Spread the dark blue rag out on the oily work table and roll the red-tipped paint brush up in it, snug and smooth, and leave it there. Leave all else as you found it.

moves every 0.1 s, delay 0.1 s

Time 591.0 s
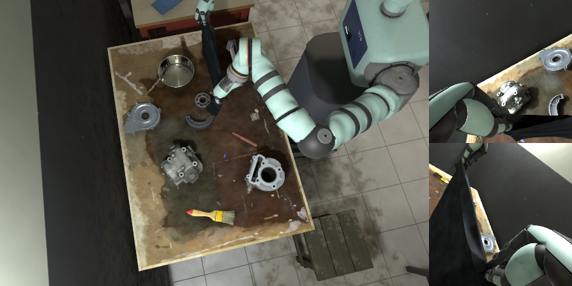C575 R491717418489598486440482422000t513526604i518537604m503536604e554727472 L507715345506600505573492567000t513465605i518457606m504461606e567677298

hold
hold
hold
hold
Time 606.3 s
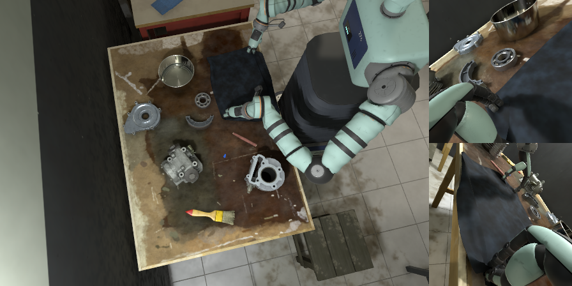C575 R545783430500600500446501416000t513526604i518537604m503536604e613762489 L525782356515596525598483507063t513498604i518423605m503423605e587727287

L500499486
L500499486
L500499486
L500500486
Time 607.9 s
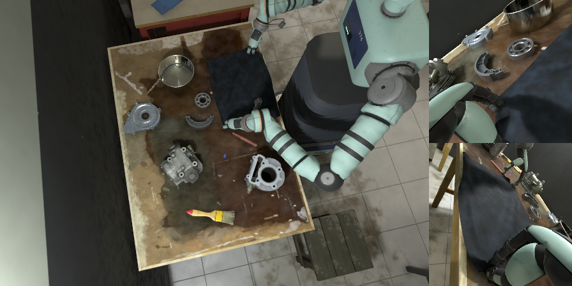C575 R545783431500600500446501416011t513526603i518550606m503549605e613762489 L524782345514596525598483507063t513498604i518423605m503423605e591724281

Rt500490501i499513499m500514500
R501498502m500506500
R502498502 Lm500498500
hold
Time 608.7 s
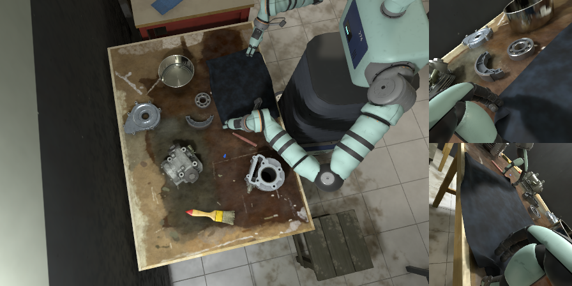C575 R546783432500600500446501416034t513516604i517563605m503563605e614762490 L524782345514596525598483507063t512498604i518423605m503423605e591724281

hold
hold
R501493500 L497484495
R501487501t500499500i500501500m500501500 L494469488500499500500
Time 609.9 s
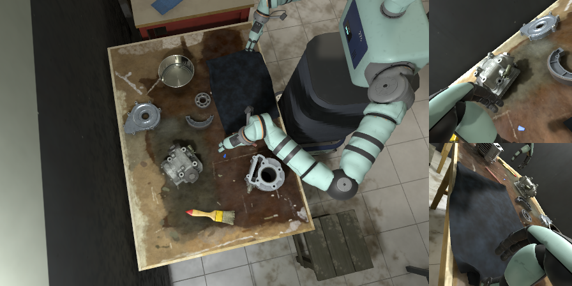C575 R543772433500600501446501416037t513514604i518564605m503564605e605758494 L515758313503600509587493548060t513497604i518424605m503425605e593706274

R488488500499500501500m500499500 L493490459492483501500i500501500m500501500
R487488501m501500500 L493495459494482501500
R487488501t500504500i500498500m500498500 L493500460496482500500
R487488500t500501500i500499500m500499500 L494504460498482500500
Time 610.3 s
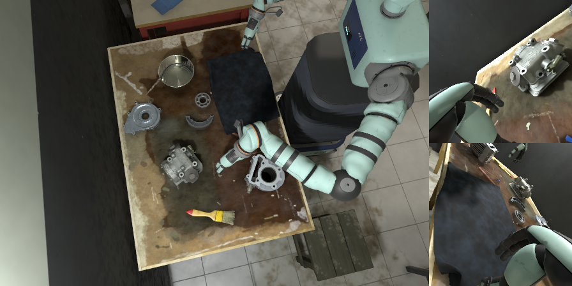C575 R537767433500600500446500416035t513516604i518563605m504563605e598756494 L511756295501600501572499570059t513497604i518425605m503425605e593704273

R488488500t500504500i500498500m500499500 L494508460499481500500
R487489501t499500500i500501500 L494511460500481500500
R487488501500499500500t500499500i500500501 L494513460500481500500
R487488501t500499500e485494496 L495513460499482500500
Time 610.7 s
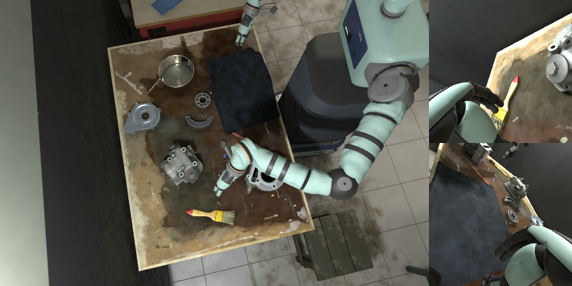C575 R532763433500600500446500416032t513518604i517563605m504563605e593753495 L509760279501600501552498585059t513497604i518425605m503425605e592705274

R487488500i500499500 L495514460499482501500
R487489500t500501500i500498500 L495514460499481501500
R487489501i500499500m500499500 L495514460499481500500
R488489501 L495513463499483500500
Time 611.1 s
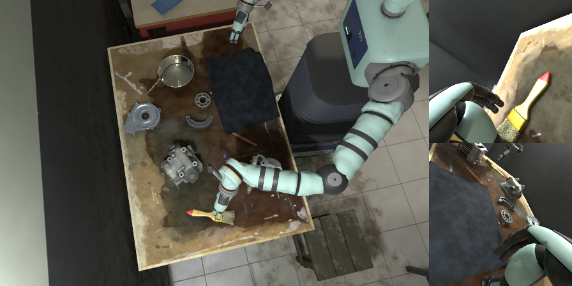C575 R525758433500600500447500415032t513517604i517562606m504562605e585749494 L505767259501600502522498597059t513497604i518425605m503426605e585710280

R493493501 L497508478499489500500
hold
hold
L502498501
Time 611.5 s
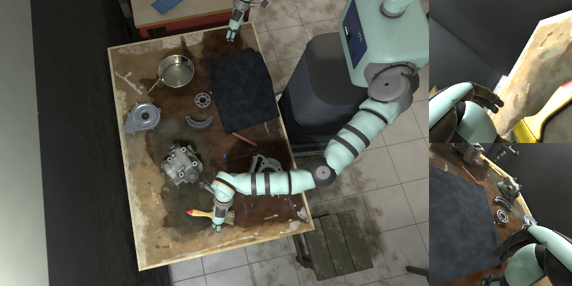C575 R522757433500600500447500415032t513517604i517562606m504562605e583748493 L504770253501600501513499599059t513497604i518425605m503426605e581711284

L502501500
L503515500499500501500
L504529500498500502500
L503530500
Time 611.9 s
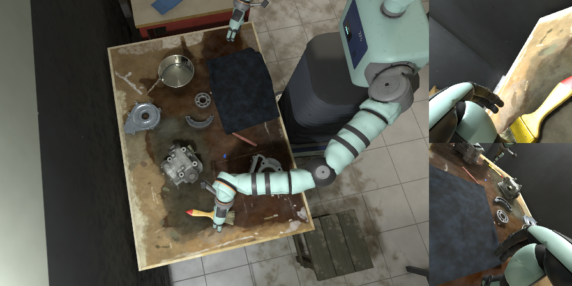C575 R523757433500600500447500415031t513517604i517562606m504562605e583748493 L505777253500600500513501599059t513497604i518425605m503426605e581714285

R501498500 L502525500
L502513501
hold
hold
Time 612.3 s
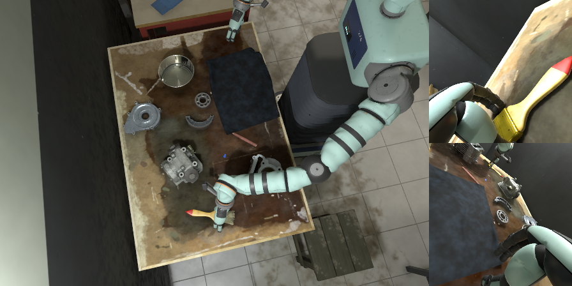C575 R522756433500600500447500415031t513517604i517562606m504562605e583748493 L505784252499600499513501599059t513497604i518425605m503426605e580718287

L501498501
hold
Lt500493500i500506500m500506500
Lt500488500i500511500m500511500
Lt500487500i500512500m500512500
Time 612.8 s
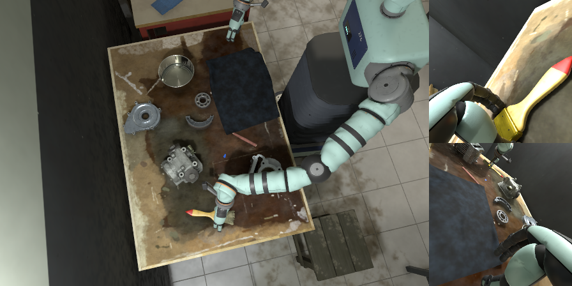C575 R523756433500600500447500415031t513517604i517562606m504562605e583748493 L505784252499600499513501599048t513491604i518431605m503431605e580718288

Lt500492500
Lt501492499m500501499
Lt501482497i500509498m500503498
Lt502475494i499514497m500506498
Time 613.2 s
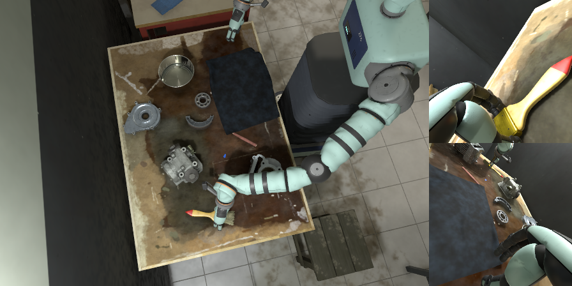C575 R523756433500600500447500415031t513517604i517562606m504562605e583748493 L505784253499600499513501599040t513487604i518435606m503435605e580718288

Lt502477495
Lt502475494i499517496m501510498
hold
hold
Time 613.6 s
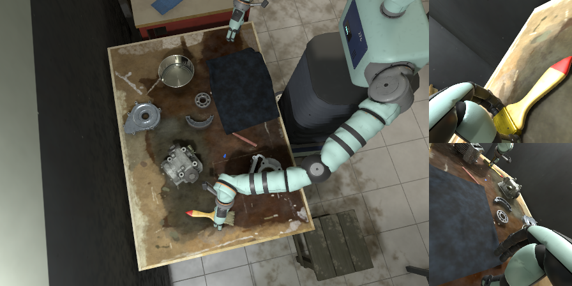C575 R523756433500600500447500415031t513517604i517562606m504562605e583748493 L505784252499600499513501599038t513486604i517436605m504435605e580718288

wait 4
L501498502
hold
hold
hold
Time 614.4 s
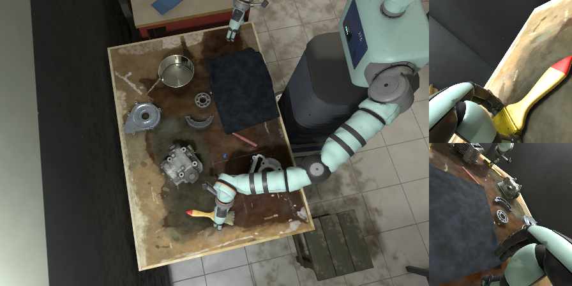C575 R523756433500600500447500415031t513517604i517562606m504562605e583748493 L505784253499600499513501599038t513486605i517436605m504435605e580718288

L502480503500506500500e507488488
L503462506501512499500e516478476
L505458509501514499500
L505463513500514499500
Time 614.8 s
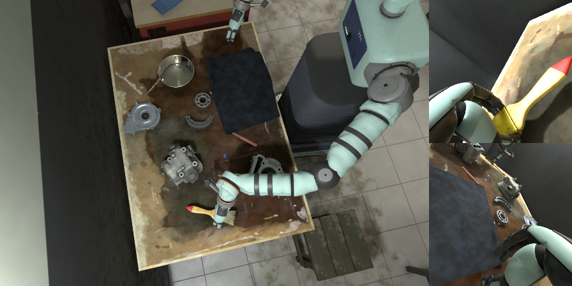C575 R523757433500600500447500415031t513517604i517562606m504562605e583748494 L506773255500600500527500596038t513486605i517436605m504436605e586711279

L505469517501516500500
L505475521501518500500
L506478524500518500500
L506480526500518500500
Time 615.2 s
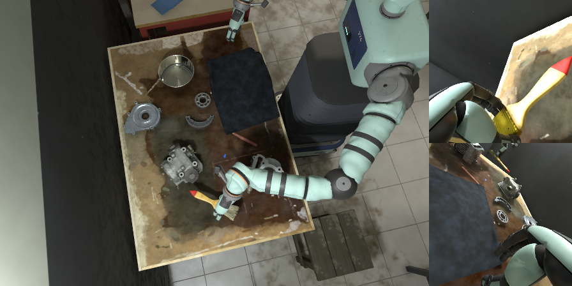C575 R523756433500600500447500415031t513517604i517562606m504562605e583748494 L508762264500600499550501587038t513486605i517436605m504436605e594705273

L506482526501519499500
L506483527501519499500
L506484528501518500500
L506486528501518500500
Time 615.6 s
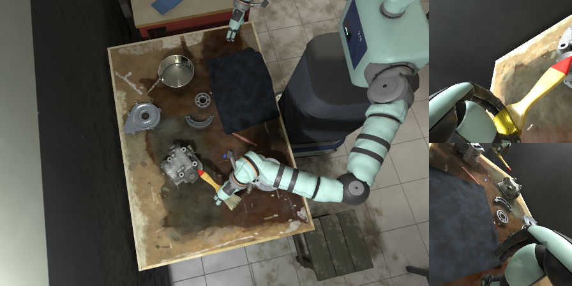C575 R523756433500600500447500415031t513517604i517562606m504562605e583748493 L510755275500600500572500569038t513486605i517436605m504436605e599700270

L506488529500519500500
L506489530500519500500
L505491532501518500500
L505493533501518500500
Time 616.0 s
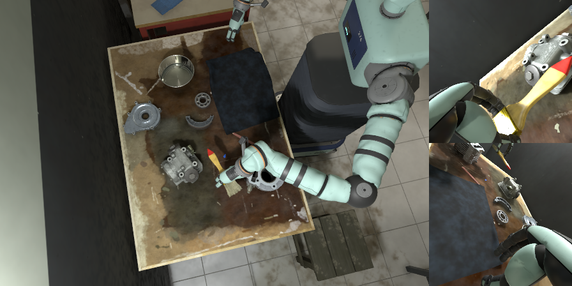C575 R523756433500600500447500415031t513517604i517562606m504562605e583748493 L512752287500600500587500550038t513486605i517436605m504436605e601699268

L506496534500519500500
L506498535500519500500
L506500536501518500500e496502502
L505502537501518500500e492502504
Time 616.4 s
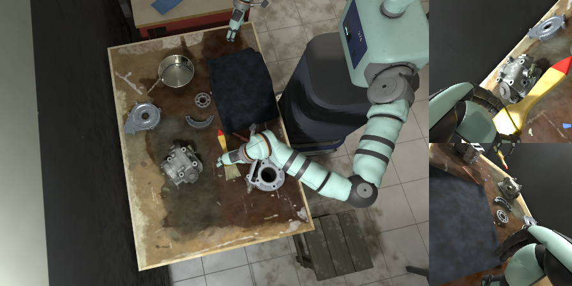C575 R523756433500600500447500415031t513517604i517562606m504562605e583748493 L514751304500600500598500520038t513486605i517436605m504436605e601699269

L505502537500518500500e492506504
L505502537500518500500
L506502537501518500500
L506502537501518500500
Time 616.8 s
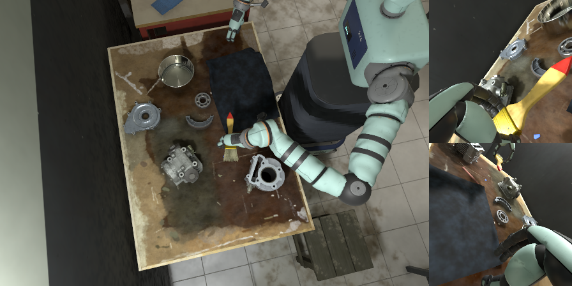C575 R523757433500600500447500415031t513517604i517562606m504562605e583748493 L516753320500600500600500493038t513486605i517436605m504436605e597702271

L506502537500518500500t501475493i500516496m499508498
L505502537500519500500
L505503536501519499500
L505503536501518500500
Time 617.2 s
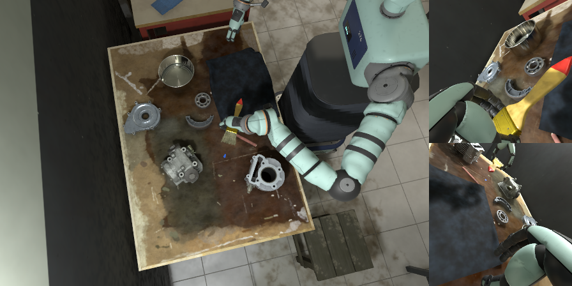C575 R523756433500600500447500415031t513517604i517562606m504562605e583748493 L519755336500600500594500465038t512486604i517436605m503436605e592706274

L506505536500518500500
L506507534500518500500
L505508533501518500500
L504510532501518500500
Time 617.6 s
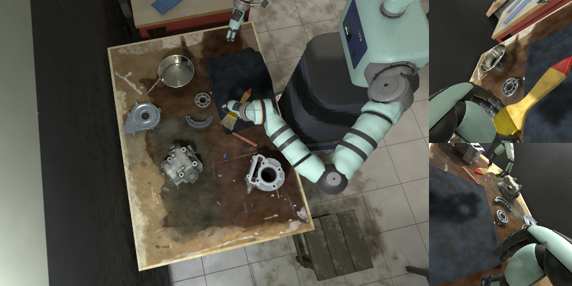C575 R523756433500600500447500415031t513517604i517562606m504562605e583748493 L521758351500600500580500441038t512486604i517436605m503436605e585710280

L504512530500518500500
L505514530500518500500
L505516529501518500500
L504517528501518500500
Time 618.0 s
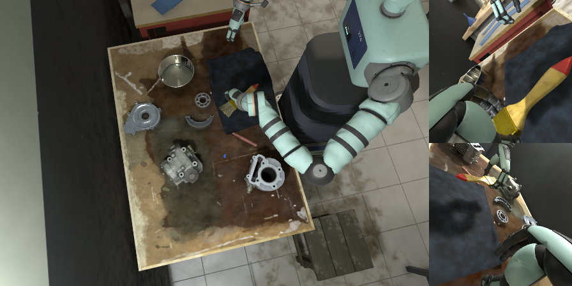C575 R523756433500600500447500415031t513517604i517562606m504562605e583748493 L522764363500600500564500423038t512486604i517436605m503436605e581715285

L504519527500518500500
L504519527500517501500
L504519524500517501500
L504520520500516500500
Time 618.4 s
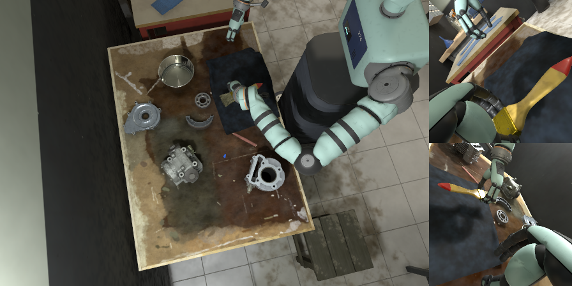C575 R522757433500600500447500415031t513517604i517562606m504562605e583748493 L523773375500600500540500409038t512486604i517436605m503436605e576721294

L503521512500511500500
L502521505500507500500
L501513501
L501503499500501501500
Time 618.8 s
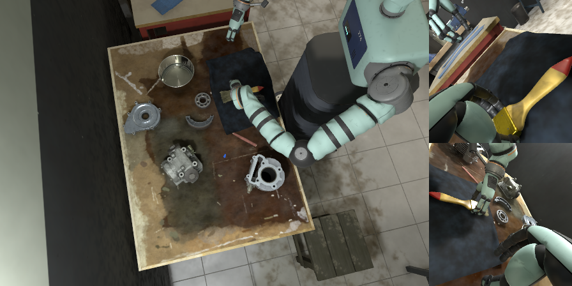C575 R522757433500600500447500415031t513517604i517562606m504562605e583748493 L524783380501600500526499403038t512486604i517436605m503436605e574727301

hold
L501498500
Lt501481496i500512498m501506499
R499499500 Lt500493499i500504500m500502500
R498499499 Lt500501500i500499500m500499500
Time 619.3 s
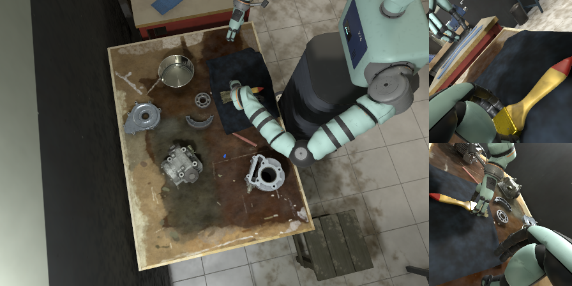C575 R522757433500600500447500415031t513517604i517562606m504562605e583748493 L524783379500600500525500403038t512486604i518436605m503435605e574727301

R498498498 Lt500501500i500499500
R497498499
R497498499 Lt500500499m500499500
R497498497 L501497500t500503500i500496500m500496500
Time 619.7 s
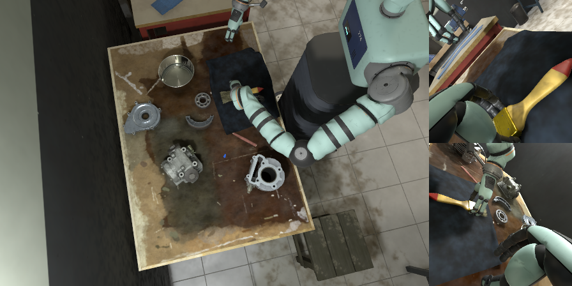C575 R521757433500600500447500415031t513517604i517562606m504562605e581748493 L524783379500600500525500403042t512488604i518434605m503434605e574727301

R494499491 L501489500t500508500i500491500m500492500
R491499484 L501480499t501507500m500494500
R491498480e488502480 L503478498t501504500i500497500m501497500
R491499478 L506479497501499500500t500499500i500502500m501501500
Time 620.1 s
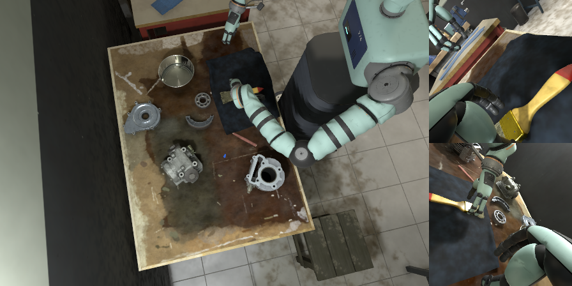C575 R517757428500600500447500415031t513517604i517562606m504562605e577748487 L524778379500600500525500403056t512495604i518426605m503427605e573724299

R493501474 L512484494500494500500t500498500
R496502469500499501500 L518490490500488499500t500496500m500503500
R498503466500498501500 L524495487501485499500t500496500i500501500m500501500
R499504463 L529499485500484500500t500490500i500506500m500503500
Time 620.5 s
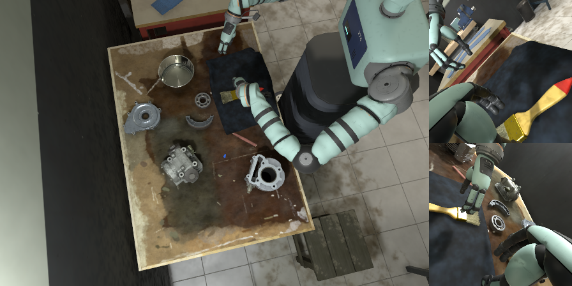C575 R514758416500600500448500415031t513517604i517562606m504562605e572748478 L530772376500600500537500407051t513492604i518428605m504429605e578721292

R499504462499498500500e493503469 L531501484500483500500t500497500i500504500m500503500
R499505462 L530500485500483500500t500494500i500503500
R500505462500498501500 L529500485500483500500t500500501i500502500m500502500
R499505463500498501500t500499500 L530501485500483499500t500497500i500503500
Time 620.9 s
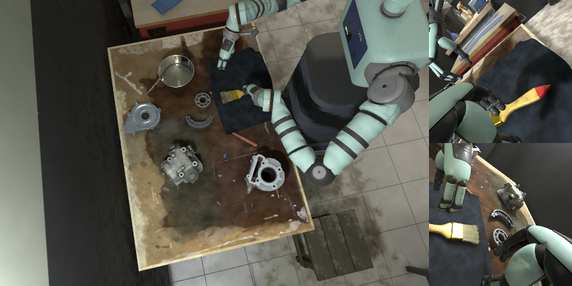C575 R513761399501600500450500414031t513517604i517562606m504562605e569748465 L543773369499600500560501420041t513486604i518433605m504432605e589723283

R499505463 L530501485500482499500t501490498i500508499m500505499
R500505462500498501500 L529500486500483499500t500497500i500504500m500505500
R501505462e491490477 L526500487500485495500i500501500m500501500
R502506461499499500500e486485483 L522501488501488490500t500496500i500504500m500502500
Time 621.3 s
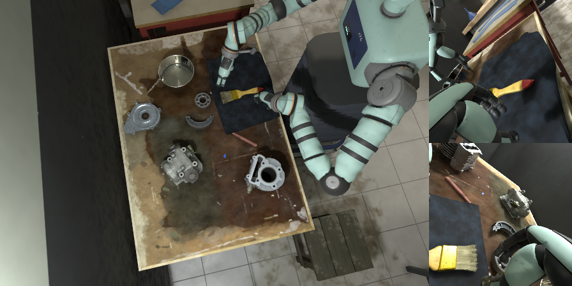C575 R512764384500600500452501412032t513517604i517562606m504562605e566747456 L554774363500600501577500436030t513480604i518439605m504436605e598726278

R504508459499499500500e483480484 L516500492502494490500t500501500i501500500m500502500
R506510458e483478482 L510499496502499494500t500502500i500499500
R508510457499499501500e489481476 L505498498501501497500i500498500
R510511455e498488466 L502499500
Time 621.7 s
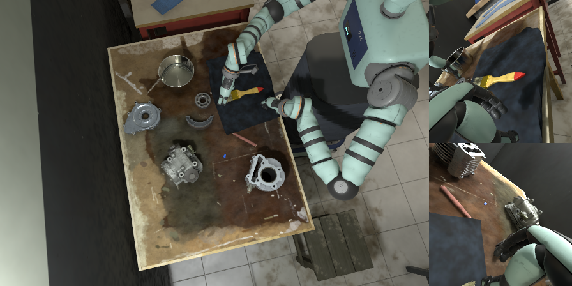C575 R514769363500600501454501411032t513517604i517562606m504562605e559737445 L561774359512599504583492444031t513482604i518439605m504438605e602723275

R511511455499499500500
R511510458
R508505474
hold
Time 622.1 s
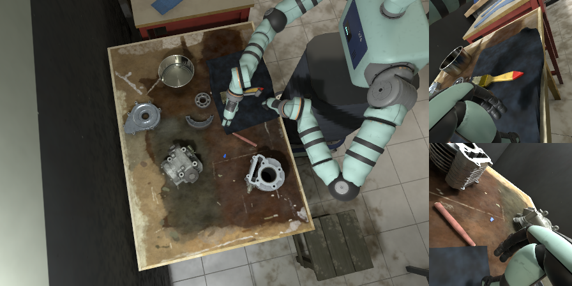C575 R518774344500600501455501411032t513517604i517562606m504562605e561733430 L562774358513599504582491444032t513483605i518438605m504438605e602723275

R501499501
hold
R501500501 L501500501499499501500
R501506501 L502507502498497507500
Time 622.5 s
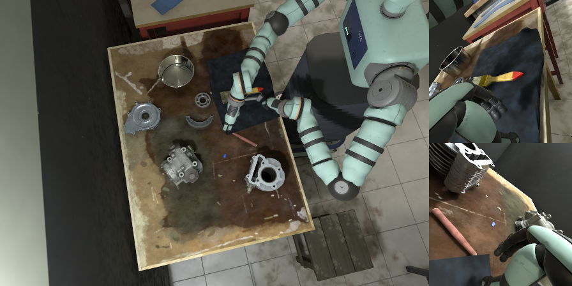C575 R518774343500600500455500411032t513517604i517562606m504562605e561733429 L561774359513599504583491444032t513483605i518438605m504438605e602724275

R501514502e500499499 L503514503497496512500
R501520502501499500500e499498499 L503520503497496510500
R501521502e501500497 L502521503498497506500
R501514502500500500500e502501497 L501514502499499503500
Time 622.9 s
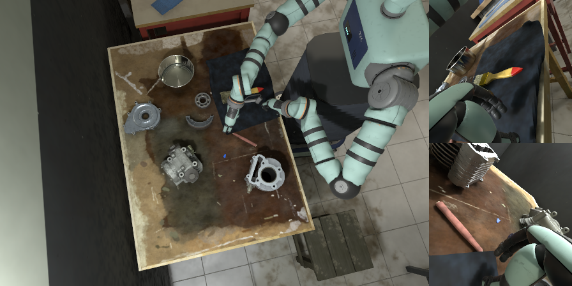C575 R518782343500600501456501410032t513517604i517562606m504562605e561733429 L562782359500600501586500449032t513483605i518438605m504438605e608734278

hold
hold
hold
hold
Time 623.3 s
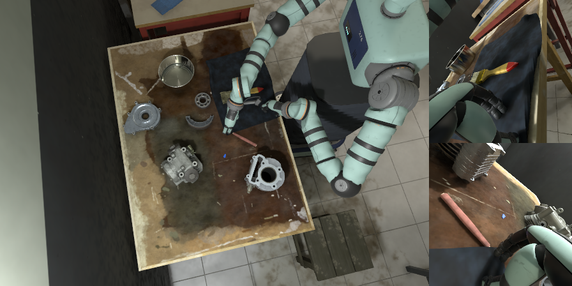C575 R518784343500600501455500410032t513517604i517562606m504562605e561733429 L562784359499600500586501449032t513483604i518438605m504438605e609734278

R500501501i501500499 L500500501
R501503501 L500501501
R501505501 L500502500
R501505502t500502500m500499500 Lt500498500i500501500m500501500
Rt500505500i500497501m500496501 L499502501t500495500i500505500m500505500
